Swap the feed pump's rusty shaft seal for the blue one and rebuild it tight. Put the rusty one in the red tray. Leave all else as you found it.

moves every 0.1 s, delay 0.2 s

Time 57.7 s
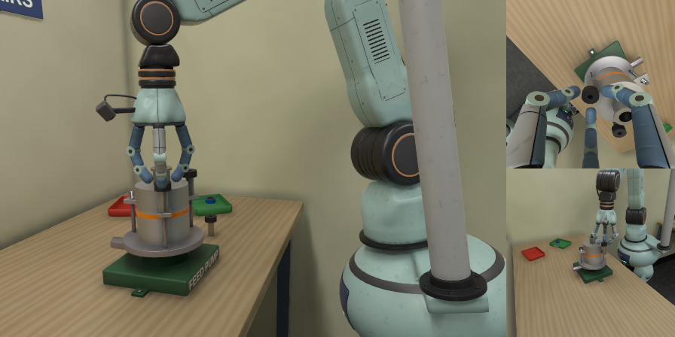C512 R458540413500600500491500600037t500474646i523513646m477514646e535445439

R500501500500557500500
R500503500501549500500
R500506500501537500500t500504500i496498500m503498500
R501506501500522500500
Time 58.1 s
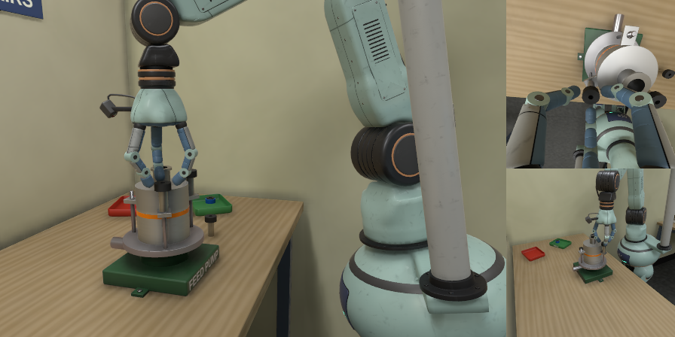C512 R458540412500600500570500572036t500474646i523512646m477514646e535445439

R501504501500511500500i498500501m503497500
R500501500t500504501i502501501m503498501
Rm504498500
Rt500504500m504498500
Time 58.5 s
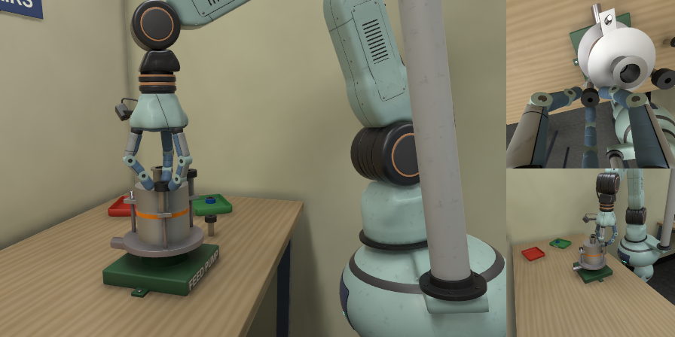C512 R458542413500600500588500548029t500478646i519511646m480511646e534445439

Rt500503499i496498499m504497498
R500500500500498500500t500508496i489494495m510493494
R500500500500486500500t500511495i485491493m514491492
R500500501499471500500m514491492
R500499500499456500500t500512494i487492493m515491492
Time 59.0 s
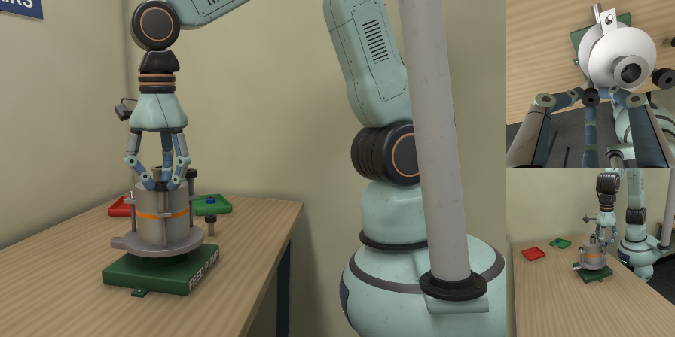C512 R458542412500600500587500549024t500481647i518510646m482511647e534445439

R500499500500446500500i488492494
R500499500500442500500t500513494i486491493m517490491
R500499500500441500500t500514493i485490491m518489489
R500499500500441500500t500516492i483489490m520488488
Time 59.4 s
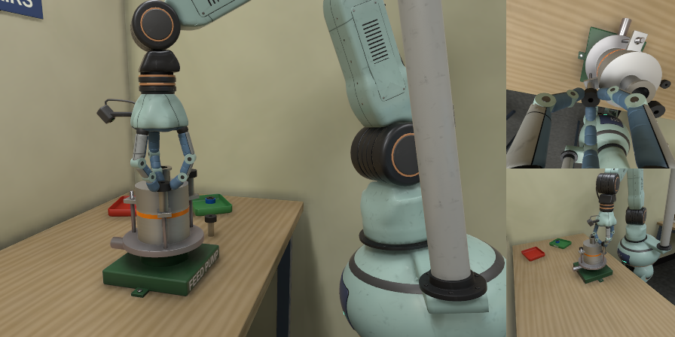C512 R458542413500600500543500590023t500481646i517510645m483510646e534445439

R500499500500442500500
R500499500499442500500m519488489
R500499500499441499500
R499499500500440500500
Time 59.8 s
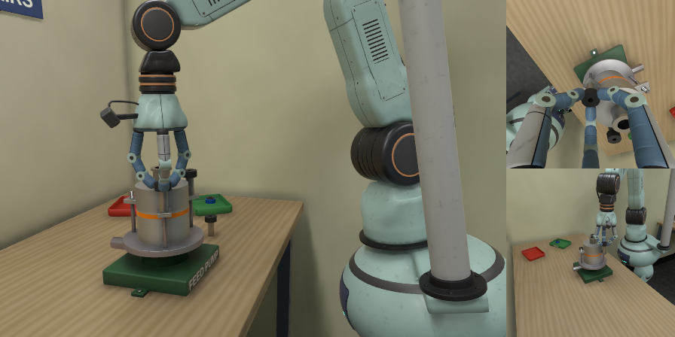C512 R458542413499600500457499590022t500481646i516510645m483510646e535445439

R499499500500441500500
R500499500500442500500t500515493i485489491
R500499500500441500500
R500499500500441500500
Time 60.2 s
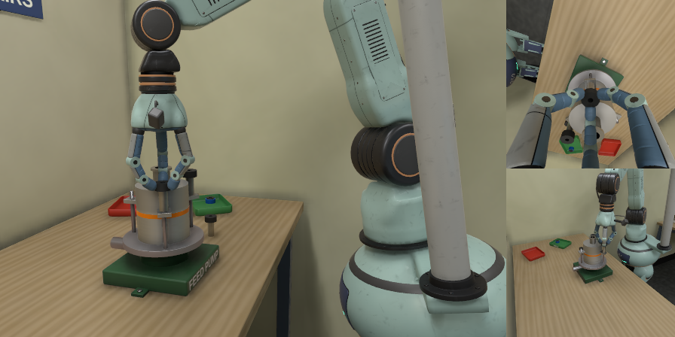C512 R458542412500600500403500522022t500481646i516510645m483510646e534445439

R500499500500441500500
R500499500500441500500
R500499500500441500500
R500499500500441500500
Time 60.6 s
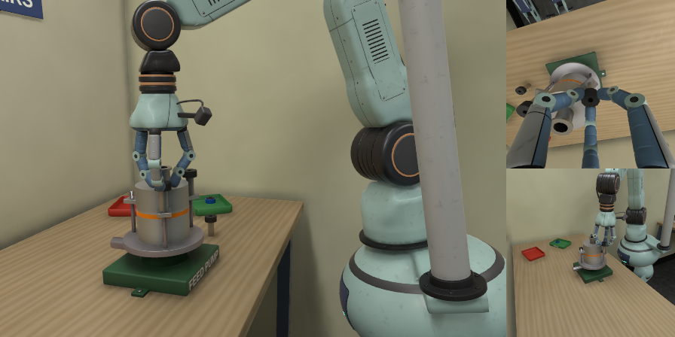C512 R458542413500600500421500438022t500481646i516510645m483510646e535445439

R500499500500441500500
R500499500500440500500
R499499500500441500500
R499499500500441500500
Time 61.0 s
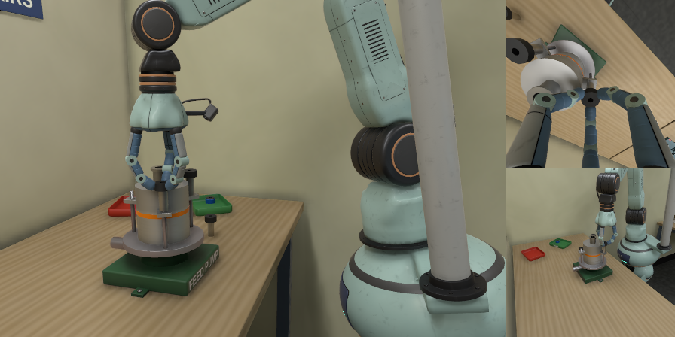C512 R458542413499600500499500400022t500481646i516510645m483510646e535445439

R500499500500441500500t500516492i485488491m518488489
R500499500500440500500
R500499500500442500500t500512494i488491493m514490492
R500499500500448500500t500504498i496497498m505497498
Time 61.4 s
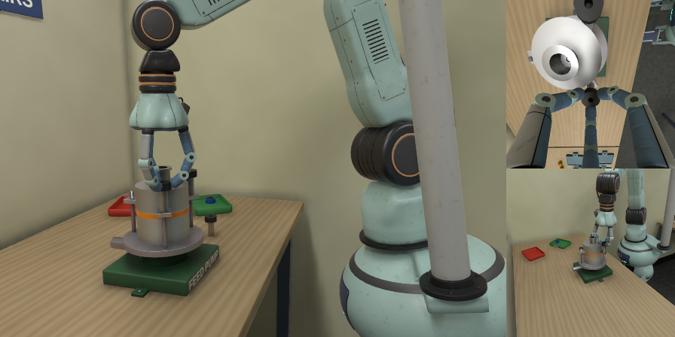C512 R458542413500600500577500437022t500481646i517510645m483510646e535445439

R500499500500459500500t500499500i501501500m499501500
R499500500500474500500t500497500i502502500m497502500
R500499500t500495500i504502500m496502500
R500496500500513500500t500494500i505502500m496502500
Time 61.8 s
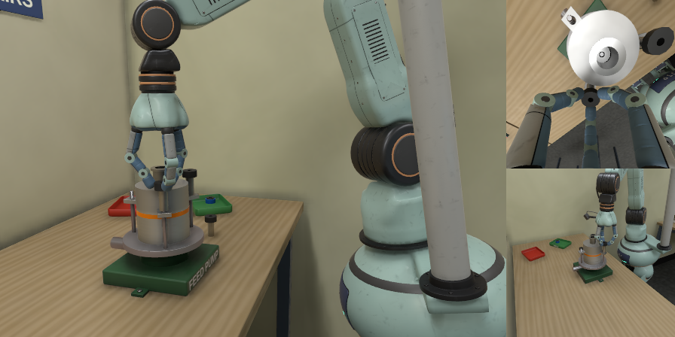C512 R458542413500600500600500508025t500480646i518511646m482511646e535445439

R500493500500534500500
R500495500500548500500i502501501
R500499500500555500500
R500500500500558500500
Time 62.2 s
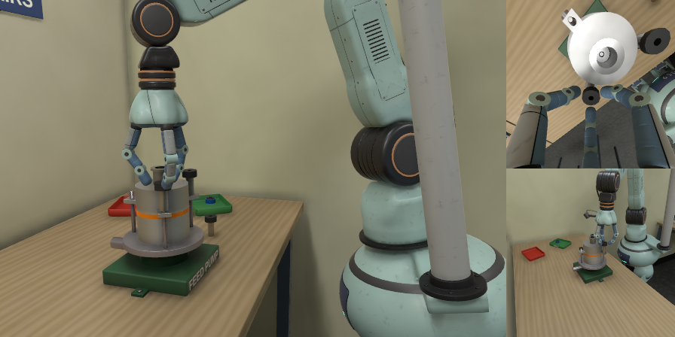C512 R458540413500600500600500492036t500474646i522513646m478513646e535445439

R500500500500558500500
R500500500500558500500
R500501500500559500500
R500500500500559500500
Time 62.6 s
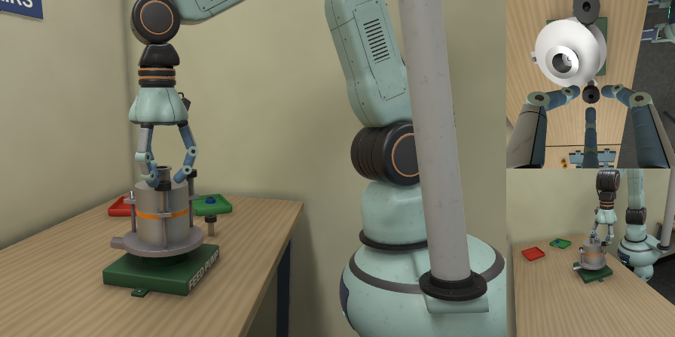C512 R458540413500600500560500420037t500473646i523514647m477513646e535445439

R500500500500559500500
R500500500500559500500
R500500500500558500500
R500500500500560500500
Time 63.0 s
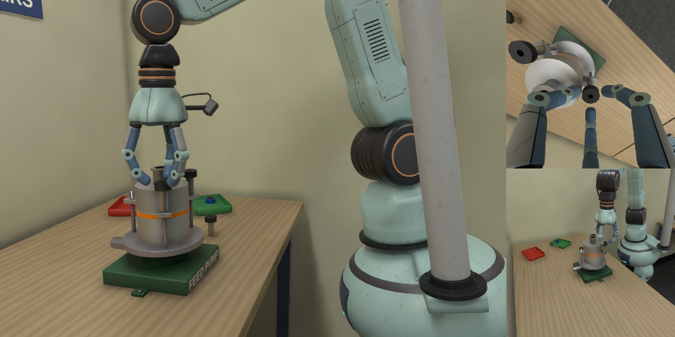C512 R458540413499600500474500404037t500473646i523514647m477513646e535445439

R500500500500559500500
R500500500500559500500
R500500500500559500500
R500500500500559500500
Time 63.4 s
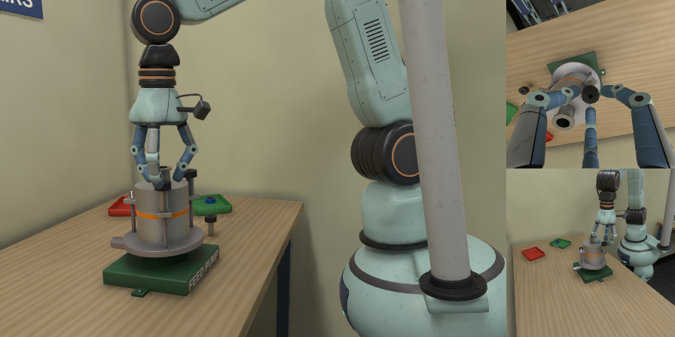C512 R458540413499600500409500459037t500473646i523514647m477513646e535445439

R500500500500559500500
R500500500500558500500
R500500500500559500500
R500500500500559500500
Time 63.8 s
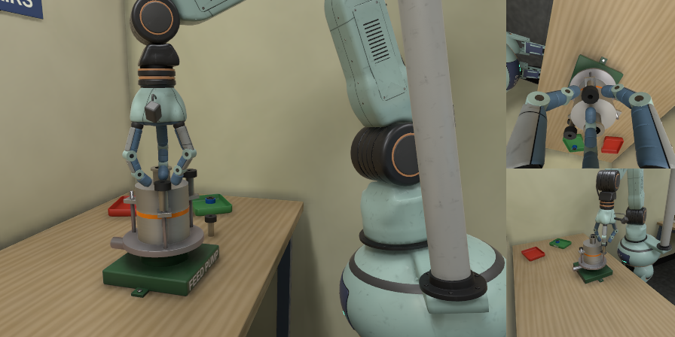C512 R458540413500600500411500546037t500473646i523514647m477513646e535445439

R500500500500559500500
R500500500500558500500
R500500500501559500500
R500500501501558500500
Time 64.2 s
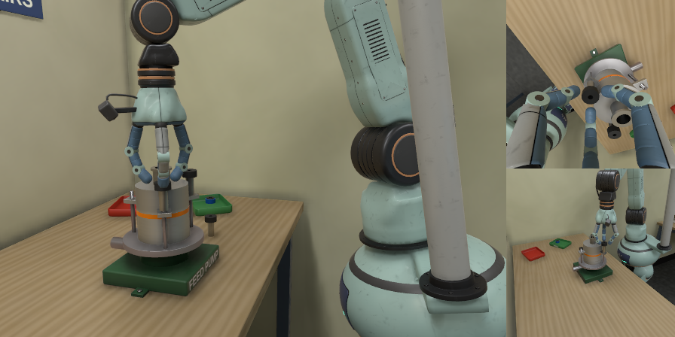C512 R458540412500600500480500598037t500473646i523514647m477513646e535445439

R500501500500557501500
R500503500500550501500
R500505500500538500500t500504500i496497500m504498500
R501506500500522499500i496498500
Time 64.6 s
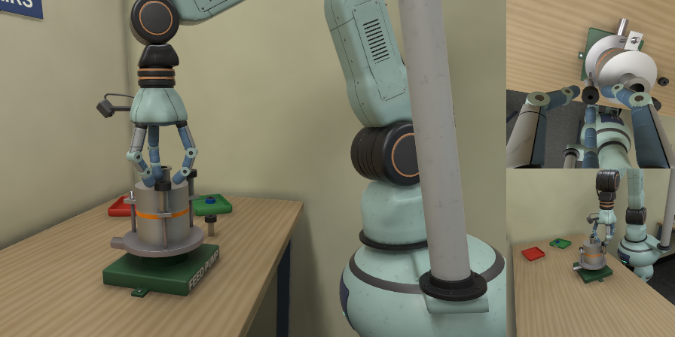C512 R458540413500600500563500578037t500473646i523514647m477513646e535445439

R501504501500510500500t500504500i496499500m504498500
R500501500t500504500i496498500m504497500
R500500500500501500500t500504500i496498500m504497500
Rt500499500i500500501m502499500
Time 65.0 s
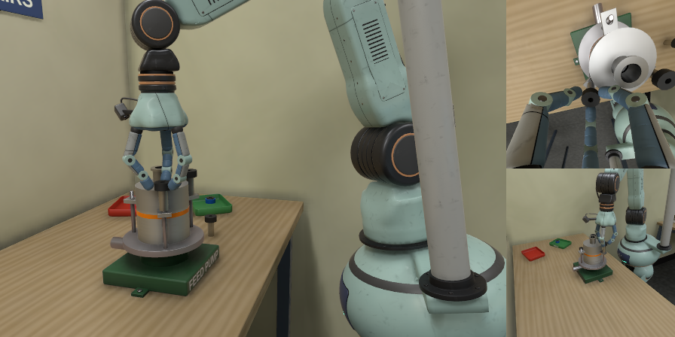C512 R458542413500600500587500549028t500477646i519511646m481511646e535445439

Rt500505497i493496496m507496496
R500500500500497500500t500511495i486492492m514492492
R500500500500485500500i486492492m514492492
R500499500500471500500
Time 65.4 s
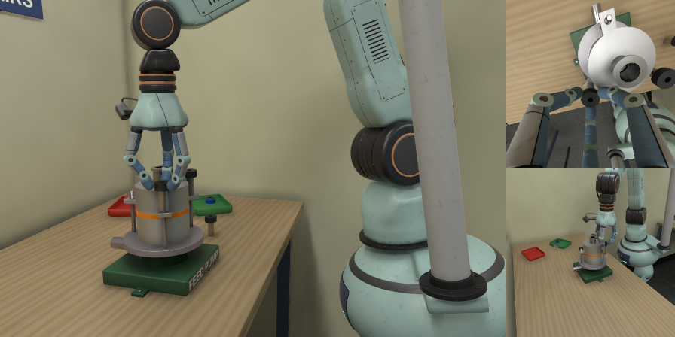C512 R458542413500600500588500548025t500478646i517510647m482510647e535445439

R500499500500456500500
R500499500500446500500
R500499500500443500500t500512495i485491492m515492492
R500499500500441500500t500513494i483490490m517491490
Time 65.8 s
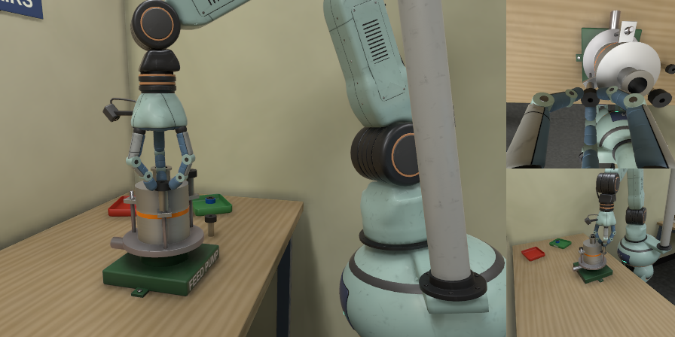C512 R458542413500600500561500580023t500480646i516509646m483510646e535445439

R500499500500442500500t500515493i481489489m519490489
R500499500500440499500
R500499500500440499500
R500499500499441500500
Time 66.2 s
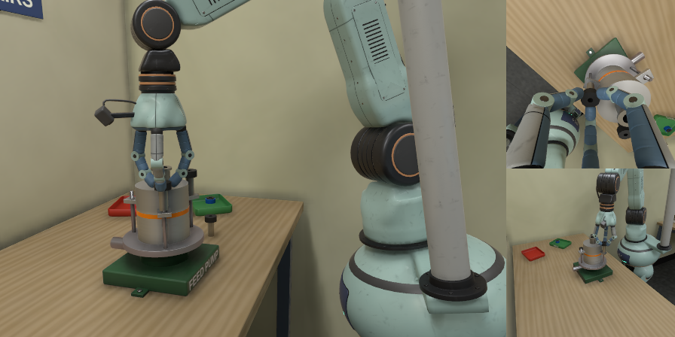C512 R458542413499600500478500598023t500480646i516509646m483509646e535445439

R500499500499441500500
R500499500500441500500
R500499500500441500500
R500499501500441500500
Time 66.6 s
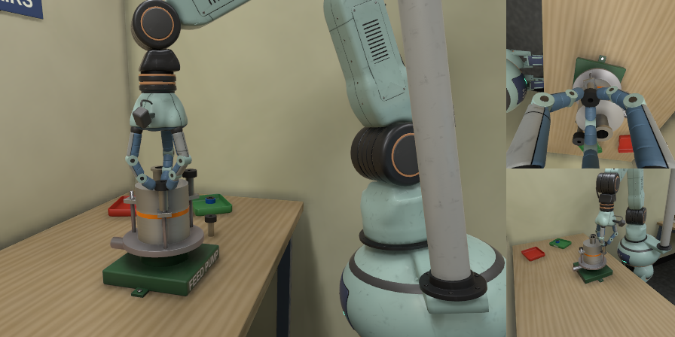C512 R458542412500600500410500544022t500480646i516509646m483510646e535445439

R500499501500441500500
R500499500500441500500
R500499500500442500500
R499499500500441500500
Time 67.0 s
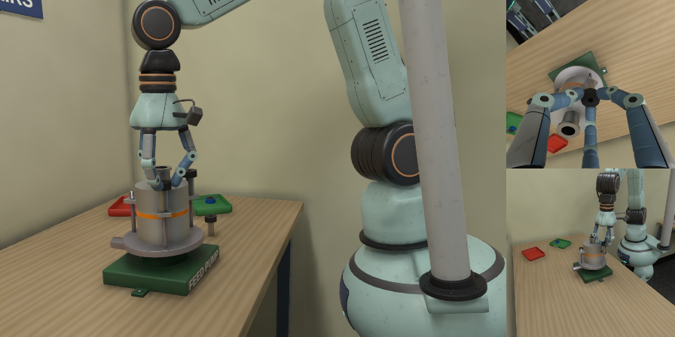C512 R458542412499600500410499457022t500480646i516509646m483510646e535445439

R499499500500440500500
R499499500500441500500
R499499500500441500500
R500499500500441500500
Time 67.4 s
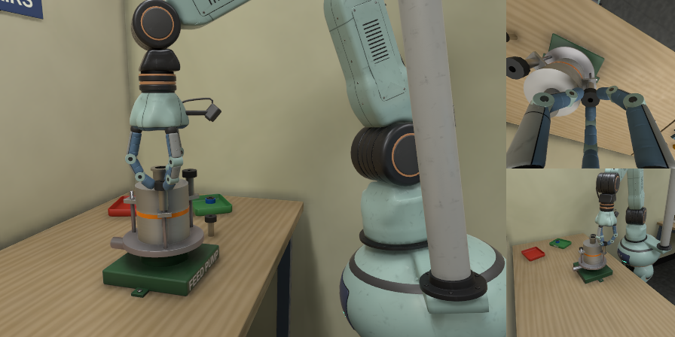C512 R458542412500600500477500403022t500480646i516509646m483510646e535445439

R500499500500441500500
R499499500500440500500
R499499500500442500500
R500499500500442500500t500511495i485492492m514492492
